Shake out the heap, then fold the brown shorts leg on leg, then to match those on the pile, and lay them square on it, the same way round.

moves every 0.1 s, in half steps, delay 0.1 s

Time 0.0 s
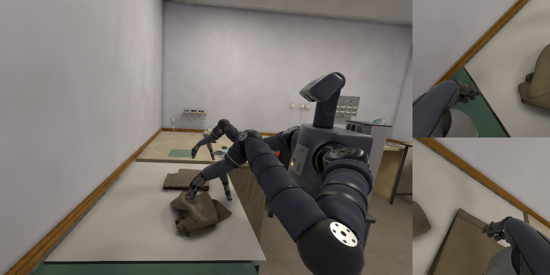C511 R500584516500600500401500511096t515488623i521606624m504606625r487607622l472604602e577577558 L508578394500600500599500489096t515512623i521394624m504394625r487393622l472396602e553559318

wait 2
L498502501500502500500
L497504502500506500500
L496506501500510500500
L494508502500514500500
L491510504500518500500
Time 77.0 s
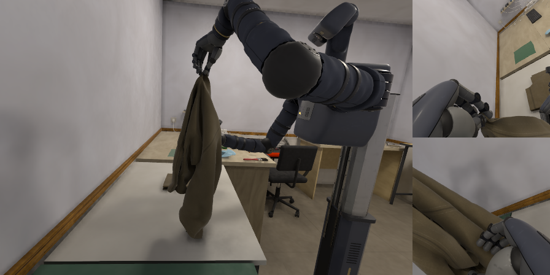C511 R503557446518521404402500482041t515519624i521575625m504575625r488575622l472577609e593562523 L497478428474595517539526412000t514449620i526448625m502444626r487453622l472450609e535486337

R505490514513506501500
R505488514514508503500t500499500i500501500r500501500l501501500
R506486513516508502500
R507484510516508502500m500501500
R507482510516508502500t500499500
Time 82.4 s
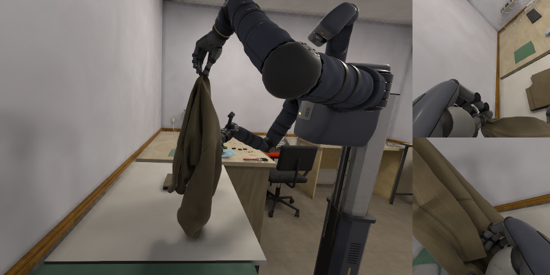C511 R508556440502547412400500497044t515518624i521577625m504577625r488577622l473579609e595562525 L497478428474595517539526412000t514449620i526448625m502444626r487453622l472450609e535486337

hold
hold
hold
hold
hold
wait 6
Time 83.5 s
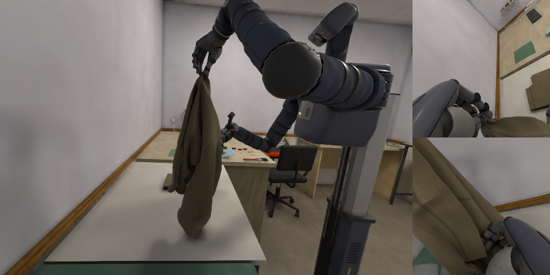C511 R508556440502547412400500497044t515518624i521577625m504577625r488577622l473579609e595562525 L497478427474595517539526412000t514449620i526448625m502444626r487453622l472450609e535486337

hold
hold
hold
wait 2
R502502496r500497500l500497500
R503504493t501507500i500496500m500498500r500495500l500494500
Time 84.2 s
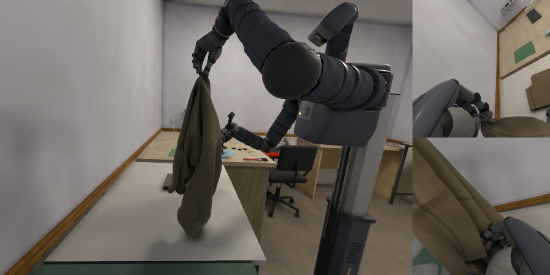C511 R508556439502547412400500497044t515518624i521577625m504577625r488575622l473578609e595562524 L497478428474595517539526412000t514449620i526448625m502444626r487453622l472450609e535486337

R504506492t500503500i500497500m500497500r500497500l500498500
R505504494t501506500i500497500m500498500r500497500l500496500
R504504495t501516497i500491499m500495499r500496500l500496500
R502502496t500503500i500495500m500495500r500497500l500496500
hold
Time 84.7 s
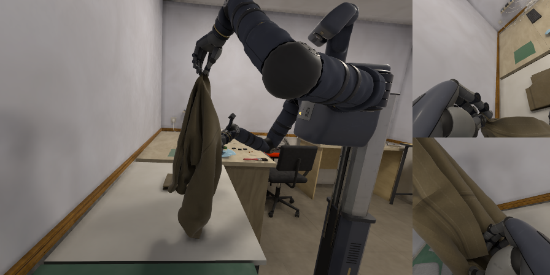C511 R509557438502547412400500497024t516531623i521568625m504571625r488570622l473572609e595563523 L497478427474595517539526412000t514449620i526448625m502444626r487453622l472450609e535486337

Rt500505499i500496499m500498500r500496500l500496500
Rt500499501i500497500m500498500l500497500
Rt500501501i500496500m500495500r500495500l500495500
Rt499499502i500498501r500495500l500495500
Rt500503500i500496500m500496500r500495500l500495500
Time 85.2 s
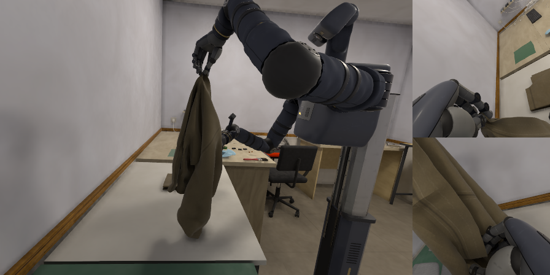C511 R509557438502547412400500497022t515528624i521564625m504566625r488564622l472566609e595563523 L497478427474595517539526412000t514449620i526448625m502444626r487453622l472450609e535486337

Rt500505500i500496500m500495500r500495500l500494500
Rt500505500i500495500r500495500l500494500
Rt500504500i500496500m500495500r500495500l500494500
Rt500505500i500495500m500495500r500495500l500494500
Rt500505500i500495500m500495500r500495500l500494500
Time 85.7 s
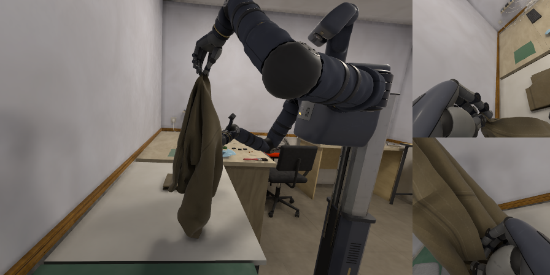C511 R509557438502547412400500497007t515536625i521557625m504558625r488556622l472557610e595563523 L497478428474595517539526412000t514449620i526448625m502444626r487453622l472450609e535486337

Rt500505500i500495500m500495500r500495500l500494500
Rt500505500i500495500m500495500r500495500l501494500
Rt500505500i500494500m500495500r500495500l501495500
Rt500506500i500494499m500495500r500495500
Rt500507499i500493498m500495500
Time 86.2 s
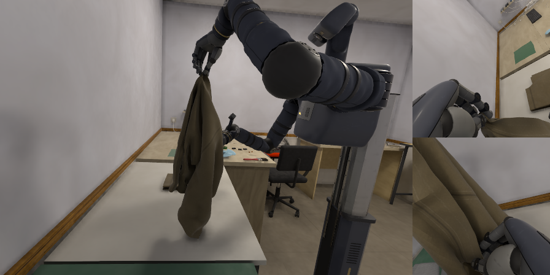C511 R509557438502547412400500497000t515539626i521553626m504552626r488548622l473549610e595563523 L497478428474595517539526412000t514449620i526448625m502444626r487453622l472450609e535486337

Rm500494500
Rt502518493i499489496m500496497
Rt503531486i498482492m501492495
Rt505541478i497476489m501490493
Rt506539479
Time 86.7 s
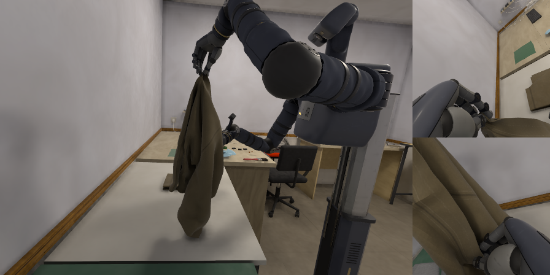C511 R509557438502547412400500497000t513542625i519553626m503550625r488547622l473549610e595563523 L497478428474595517539526412000t514449620i526448625m502444626r487453622l472450609e535486337

hold
hold
Rm503491495
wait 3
R501500502501500502500
R500498507 L501498497500498500500
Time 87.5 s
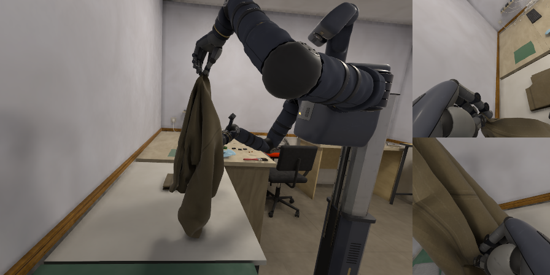C511 R509557438502547412400500497000t514543625i521552626m503549625r488547622l473549610e595563523 L497478427474595517539526412000t514449620i526448625m502444626r487453622l472450609e535486337

R500496514504500502500 L501498494502496499500
R499494520507500503500 L500500490503492498500
R498494526511500505500 L501502487507490496500
R497492531513500505500 L500502483508488494500
R495488539514500507500 L501504480508486494500
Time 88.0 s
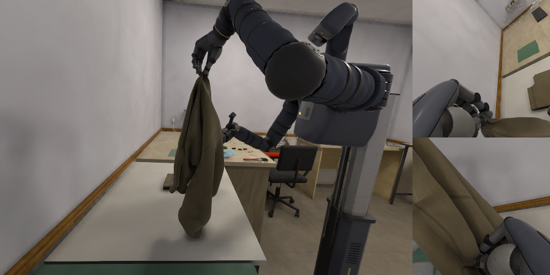C511 R508556443501553415400497497000t514543625i521552626m503549625r488547622l473549610e595561528 L497478425475595519545528415000t514449620i526448625m502444626r487453622l472450609e537488334

R494484545516500509500 L500506478508482494500
R494480545516500509500 L500506478510482493500
R493478543517502508500 L500506478512482492500
R494478541517502508500 L499508477512482492500
R493476539518500509500 L499510477510480493500
